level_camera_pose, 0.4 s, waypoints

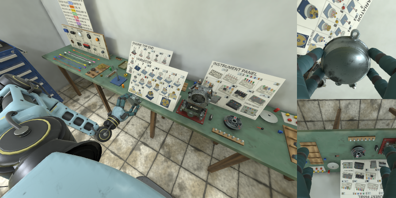R 482 328 58, 17 94 29, -85 0 52, 112, tips 19 -66 131, 19 66 131, -19 66 131, -19 -66 131. L -93 468 396, 51 -1 86, -41 -88 23, 67, tips 19 40 130, 19 -43 131, -19 -44 131, -19 41 131. Base. Head 31 49. Camera 1466, 0 75 66, 100 0 0
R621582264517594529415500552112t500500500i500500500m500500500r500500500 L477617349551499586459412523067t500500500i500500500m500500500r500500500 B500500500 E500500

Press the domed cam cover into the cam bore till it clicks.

R621582265517594529415500552112 L517625357551500586460411524052t499478497i503536492m503536493r503466492
